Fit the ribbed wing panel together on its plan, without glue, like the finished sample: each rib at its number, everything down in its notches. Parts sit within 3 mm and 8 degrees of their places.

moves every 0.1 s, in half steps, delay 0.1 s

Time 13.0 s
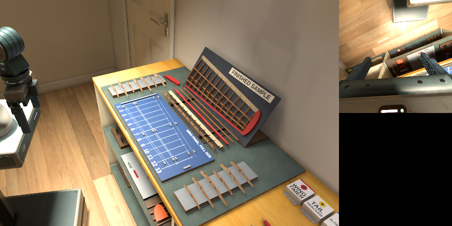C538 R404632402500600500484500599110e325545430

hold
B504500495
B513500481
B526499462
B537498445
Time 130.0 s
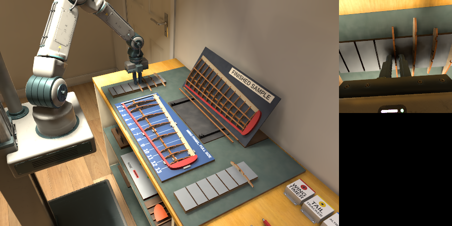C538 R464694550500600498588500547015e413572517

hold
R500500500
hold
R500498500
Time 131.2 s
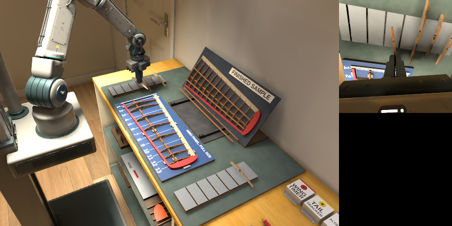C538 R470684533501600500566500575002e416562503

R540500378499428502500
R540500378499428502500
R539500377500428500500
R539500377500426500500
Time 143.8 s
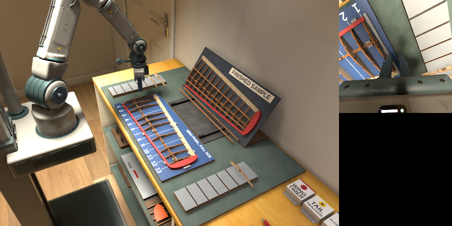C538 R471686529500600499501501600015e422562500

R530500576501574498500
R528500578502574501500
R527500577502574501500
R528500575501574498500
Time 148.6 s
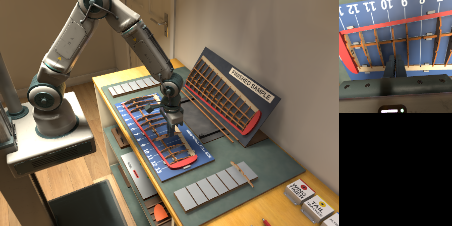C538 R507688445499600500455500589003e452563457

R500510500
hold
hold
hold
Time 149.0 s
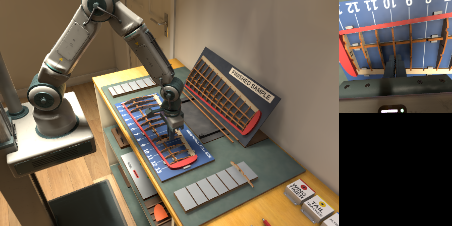C538 R508690445500600500455499589003e453563457

R499502502
R499506502
R499510502
R500512500
R498512499
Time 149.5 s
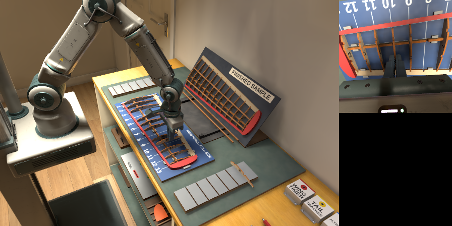C538 R507692445499600500455499589003e454564457

R498508499
R496504500500498500500
R497502501500494500500
R496504502500492500500
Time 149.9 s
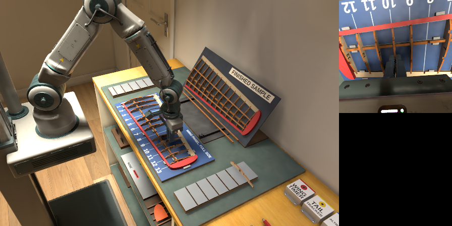C538 R507693445500600500453500588003e455564457

hold
R499506502500500500500
R499508502501504503500
hold
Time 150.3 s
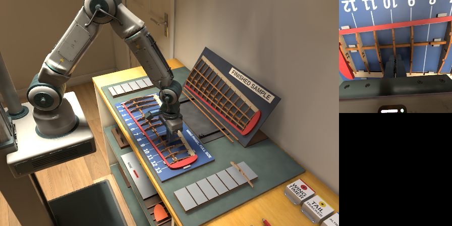C538 R507694445500600500453500588003e455565457

R500502500500500500500
hold
hold
R500500500500500500512
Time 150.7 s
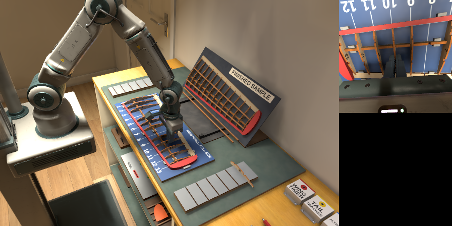C538 R507694445500600500453500588003e455565457

hold
hold
hold
R500494500
R500480500
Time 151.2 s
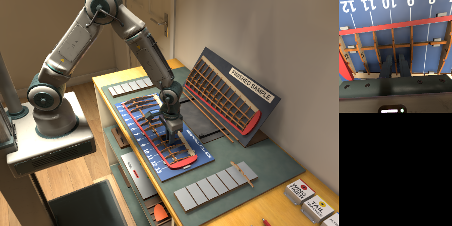C538 R507694445500600500453500588015e455565457

R504468498500502500500
R512460493500508500500
R527466484502520501500
R546482470502534501500
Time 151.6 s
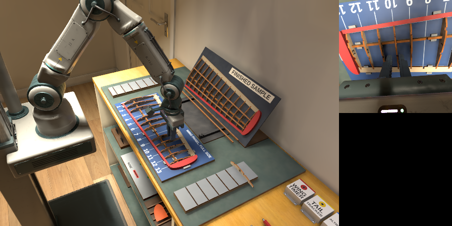C538 R509687443500600501459499591015e452562457

R567496455502548501500
R585500445500560500500
R593500441501566498500
R595500437501568498500
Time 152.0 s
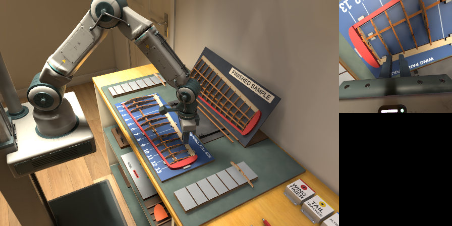C538 R526686433500600501499499600015e463571456

R595500437503568499500
R595500437501568498500e559574486
R595500437501568498500e557580482
R596500440501568498500
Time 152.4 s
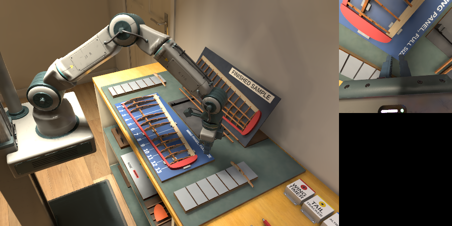C538 R546686420500600502547498588015e475587452

R594500439502566497500
R587500442500562496500
R575500451499554497500
R560500462499542497500
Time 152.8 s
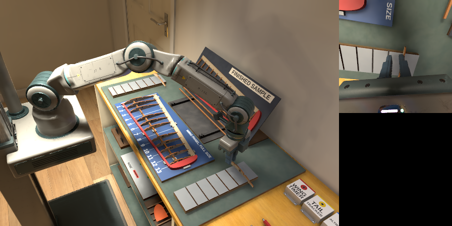C538 R565686409502600502581497559015e485607442

R541504474499530497500
R521508485501516498500
R510512495501506498500
R506514499
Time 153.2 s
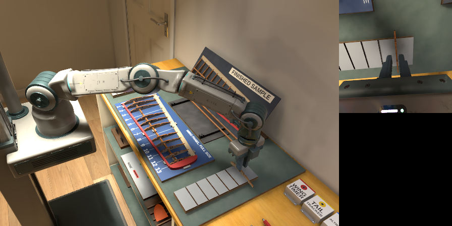C538 R570688405503600502588496547015e487618436

R502510501
hold
R500500500
hold
hold
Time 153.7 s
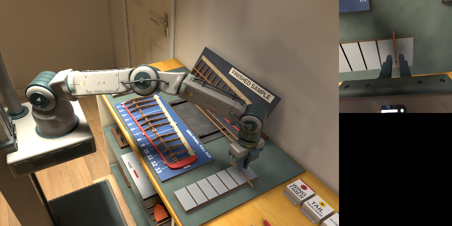C538 R571689405504600502588496547015e487618436

R504514493
R507526485
R506528487
R503518495
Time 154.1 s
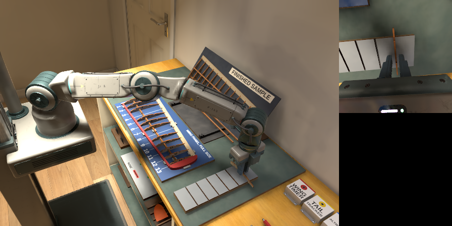C538 R572693403503600502588496547015e488623433

R502508501
R500504500500500500485
hold
hold
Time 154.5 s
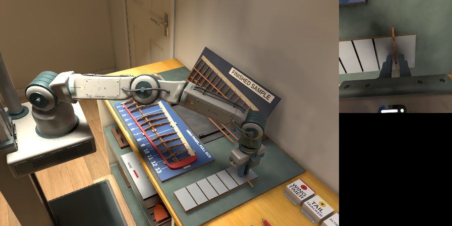C538 R572694403503600502588496547015e488624433

hold
hold
hold
R500498500
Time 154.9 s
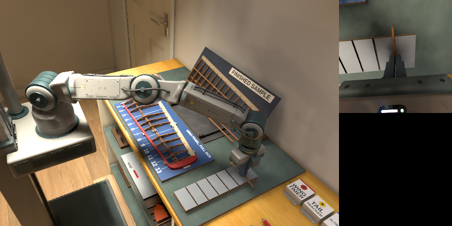C538 R572694403503600502588496547003e488624433

R500486500
R499472502
R489456510500494500500
R476450518499486502500
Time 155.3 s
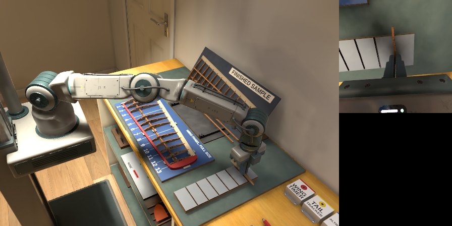C538 R571689404503600502587496548003e488620434

R458460535499474502500
R440480549499462502500
R419494567499450502500
R402498578499442502500e449390576
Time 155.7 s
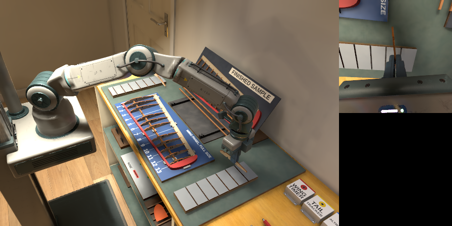C538 R559684413503600502572496569003e482598447

R394500584499438502500
R394500584498436503500
R396500583498436503500
R396502583498436503500
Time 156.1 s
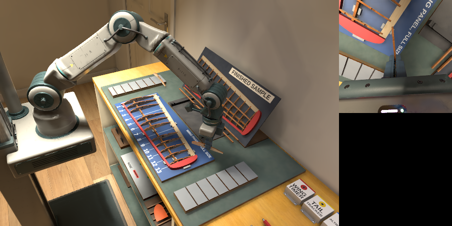C538 R537684431502600502533498594003e468577459

R395502585499436502500
R396500583499438502500
R400500581499438502500
R403500580498440503500
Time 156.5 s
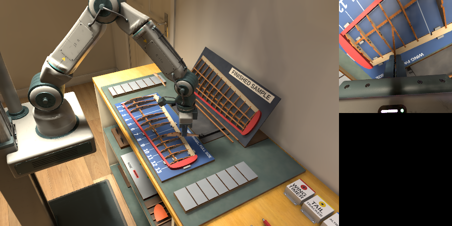C538 R515684448501600501488499599003e453564463

R415502569499448502500
R431506555499458502500
R455518537500472500500
R476530523500484500500
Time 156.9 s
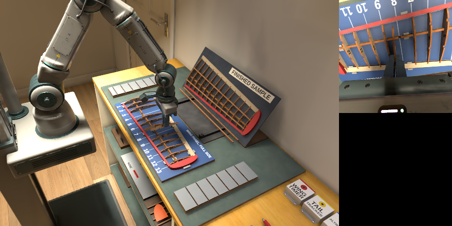C538 R500686459500600500457500590003e445558465

R489528510
R496520502
R498510499500500500500
hold
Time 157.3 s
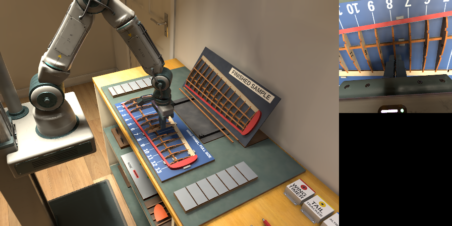C538 R499690460500600500455500589003e447560465

hold
hold
R502504501
R502508501
R500512500499500502500
